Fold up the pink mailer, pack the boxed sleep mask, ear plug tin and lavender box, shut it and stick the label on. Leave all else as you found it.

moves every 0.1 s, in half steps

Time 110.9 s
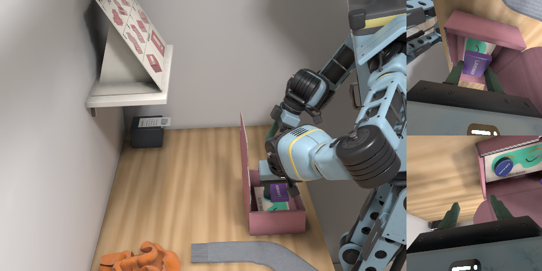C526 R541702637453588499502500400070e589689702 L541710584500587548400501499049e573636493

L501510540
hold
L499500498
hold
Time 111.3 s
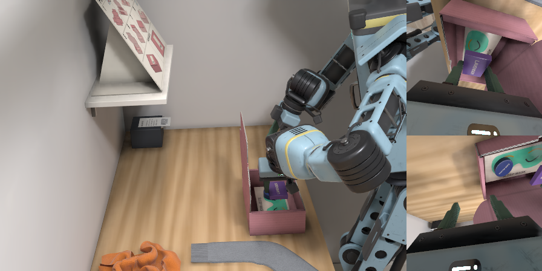C526 R541702637453588499502500400070e589689702 L541711590499588547400500499049e569639496

hold
L500500500
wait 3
L500526497
L501552494
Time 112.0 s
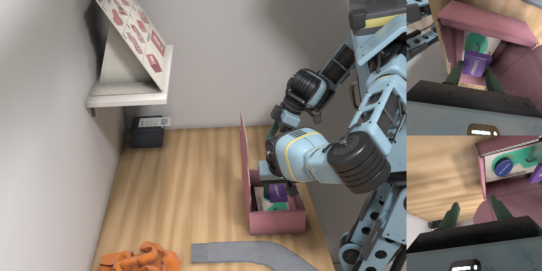C526 R541702637453588499502499400070e589689702 L541715589499588547400500498049e569640496

R500500500 L499562496
L499560498
L500548500
L501532502
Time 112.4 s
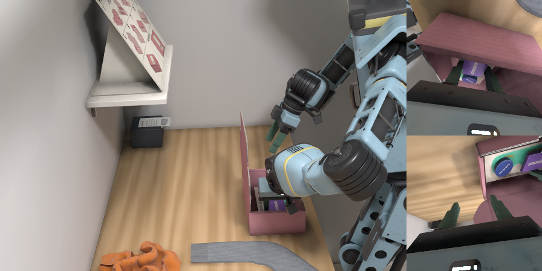C526 R541702637453588499502500400070e589689702 L541727589499588547400500499049e569646498

L502514499
hold
L500500500
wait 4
L500500503
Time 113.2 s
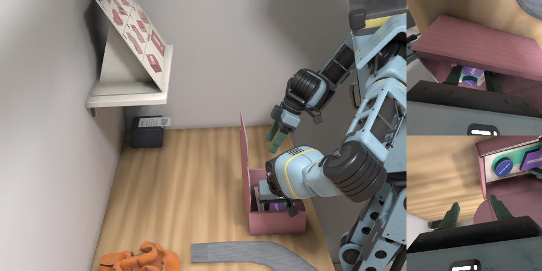C526 R541702637453588499502500400070e589689702 L541728589499588547400500498049e569647499

hold
hold
hold
L500500500500500500510
hold
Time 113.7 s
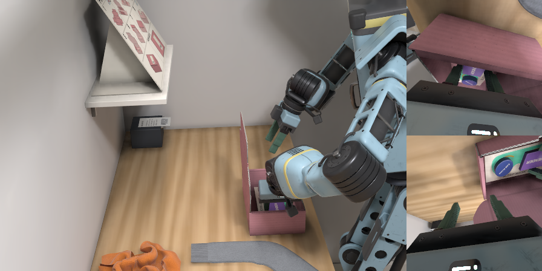C526 R541702637453588499502500400070e589689702 L541728589499588547400500499049e568647499

hold
hold
L499488498
L499470498
